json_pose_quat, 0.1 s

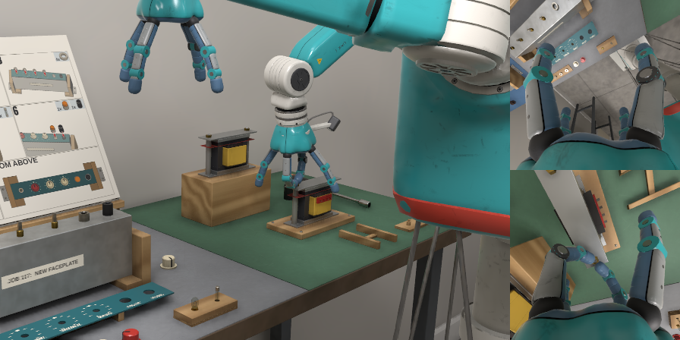R 450 -259 943, -4 -17 -98, -13 98 -16, 6, tips 0 -10 112, 76 0 122, 0 9 110, -76 0 122. L 436 174 1190, 0 0 -100, 0 -100 0, 126, tips 0 73 123, 73 0 123, 0 -73 123, -73 0 123. Base. Camera -132 969 1324, 47 -85 -25, -87 -49 3
{"right": {"position": [0.450, -0.259, 0.943], "rotation": [0.025, 0.063, -0.994, 0.083], "gripper": 0.006, "thumb": [0.000, -0.010, 0.112], "index": [0.076, 0.000, 0.122], "middle": [0.000, 0.009, 0.110], "ring": [-0.076, 0.000, 0.122]}, "left": {"position": [0.436, 0.174, 1.190], "rotation": [0.000, 1.000, 0.000, 0.000], "gripper": 0.126, "thumb": [0.000, 0.073, 0.123], "index": [0.073, 0.000, 0.123], "middle": [0.000, -0.073, 0.123], "ring": [-0.073, 0.000, 0.123]}, "base": [0.000, 0.000, 0.000]}

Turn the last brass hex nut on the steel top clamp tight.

{"right": {"position": [0.451, -0.260, 0.941], "rotation": [0.020, -0.032, -0.996, 0.085], "gripper": 0.011, "thumb": [0.000, -0.013, 0.112], "middle": [0.000, 0.013, 0.111]}}
